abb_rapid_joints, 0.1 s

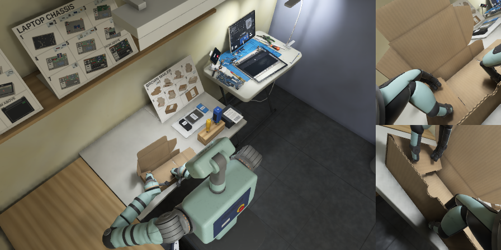R joints 23 19 -53 118 38 -116 97, 350 -39 14, -12 0 -99, 99 5 -12, 0, tips 14 26 103, 17 35 103, 4 35 101. L joints 44 51 -67 126 35 -76 107, 406 81 68, 4 -27 -96, -98 15 -8, 46, tips 14 -11 105, 17 -69 106, 4 -70 106. Torso joints 249. Base. Camera -245 435 1597, 43 -40 -81, -68 -74 1
T_ROB_R: MoveAbsJ [23.3,19.4,-52.7,117.9,37.5,-116.1,97.5], vmax, fine, tool0;
T_ROB_R: g_MoveTo 0.0;
T_ROB_R: Set_thumb [14.3,26.2,102.9];
T_ROB_R: Set_index [17.0,35.3,102.8];
T_ROB_R: Set_middle [4.3,35.0,100.8];
T_ROB_L: MoveAbsJ [43.7,51.0,-66.8,126.5,34.8,-76.1,106.9], vmax, fine, tool0;
T_ROB_L: g_MoveTo 45.7;
T_ROB_L: Set_thumb [13.9,-10.8,104.5];
T_ROB_L: Set_index [17.5,-68.6,105.6];
T_ROB_L: Set_middle [3.7,-69.6,105.5];
Set_torso [249.4];
Set_base [0.0,0.0,0.0];

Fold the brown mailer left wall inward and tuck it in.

T_ROB_R: MoveAbsJ [23.3,19.3,-52.4,117.8,37.6,-116.2,97.3], vmax, fine, tool0;
T_ROB_R: Set_thumb [18.1,61.1,83.6];
T_ROB_R: Set_index [14.3,14.3,88.7];
T_ROB_R: Set_middle [4.1,29.0,97.2];
T_ROB_L: MoveAbsJ [43.9,51.0,-66.7,126.4,35.2,-76.1,106.8], vmax, fine, tool0;
T_ROB_L: g_MoveTo 51.3;
T_ROB_L: Set_thumb [11.9,-4.8,104.5];
T_ROB_L: Set_index [17.3,-68.4,105.4];
T_ROB_L: Set_middle [3.5,-69.5,105.5];
Set_base [0.0,0.1,0.0];
